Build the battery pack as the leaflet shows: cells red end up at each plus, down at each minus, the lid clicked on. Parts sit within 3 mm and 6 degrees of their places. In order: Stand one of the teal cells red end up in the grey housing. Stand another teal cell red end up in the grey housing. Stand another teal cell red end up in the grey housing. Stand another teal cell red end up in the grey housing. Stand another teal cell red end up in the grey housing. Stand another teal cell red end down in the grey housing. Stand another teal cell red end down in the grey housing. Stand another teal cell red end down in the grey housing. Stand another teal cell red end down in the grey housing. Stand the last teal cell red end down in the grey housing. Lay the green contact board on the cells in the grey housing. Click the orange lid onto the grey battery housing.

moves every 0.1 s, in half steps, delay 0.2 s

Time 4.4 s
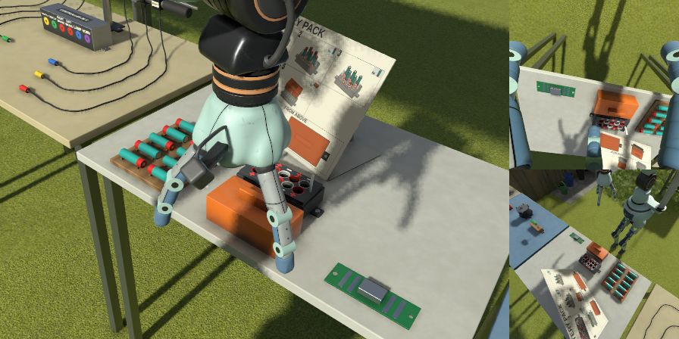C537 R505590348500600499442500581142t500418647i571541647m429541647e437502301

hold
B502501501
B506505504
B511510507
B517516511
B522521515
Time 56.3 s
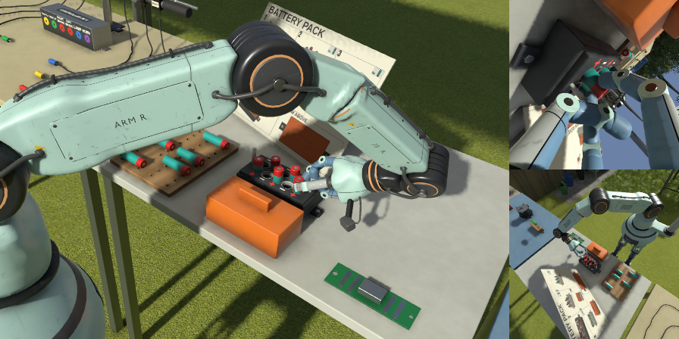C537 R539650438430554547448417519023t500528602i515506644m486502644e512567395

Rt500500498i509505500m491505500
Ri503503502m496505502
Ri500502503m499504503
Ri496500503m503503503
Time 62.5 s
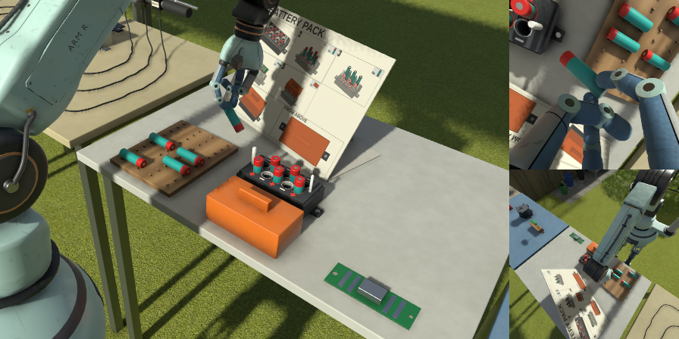C537 R503628478468594492425480563023t500528601i514503644m485504644e472532424

R571488425571522545500
R570500423570528535500
R556524438553526523500
R535544464531518513500
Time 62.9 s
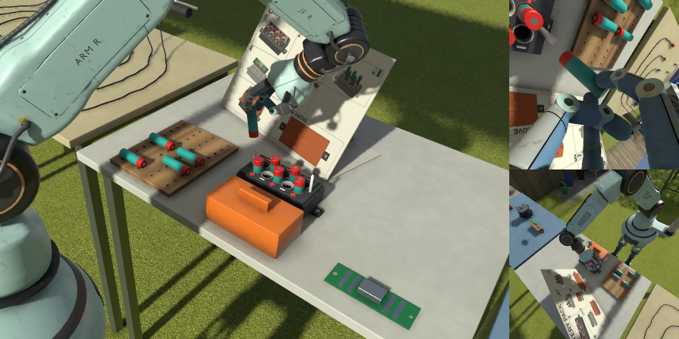C537 R517625464441569543450428549023t500528601i514503644m485504644e488533406

R514534485514510506500
hold
R499500498500500500500
R500500500
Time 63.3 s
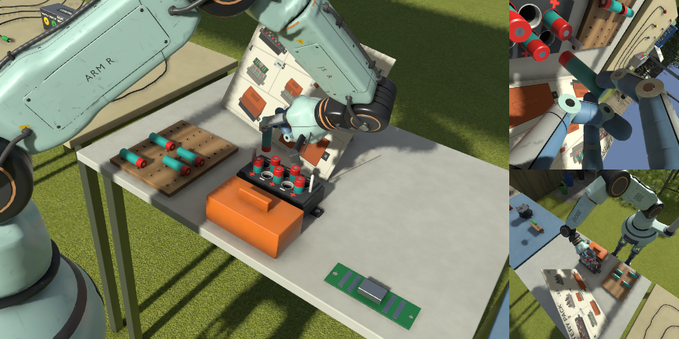C537 R522631459442558558459418541023t500528601i514503644m485504644e495538402

R500504500
R499516498501500504500
R501530496500500506500
R503534497499500504500
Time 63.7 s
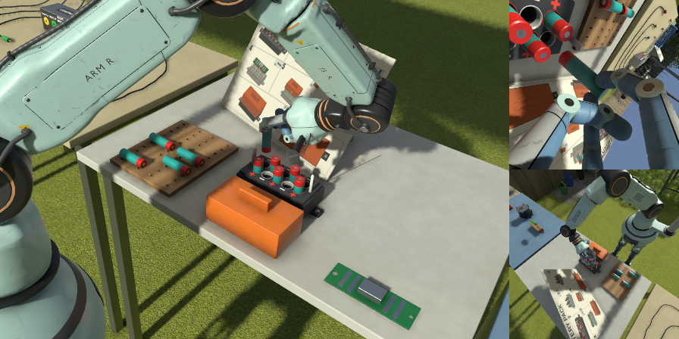C537 R522631459442558558459418541023t500528601i514503644m485504644e495539402

R502532499
R500526500
R498520501
R500516500
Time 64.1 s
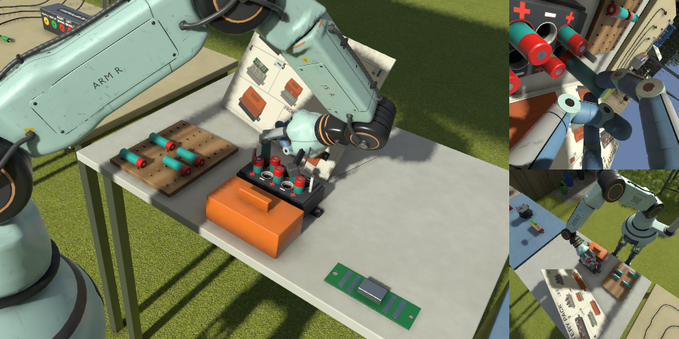C537 R522639458440556557462417541023t500528601i514503644m485504644e499545403

R500516500
R500520500
R500522500
R500518500
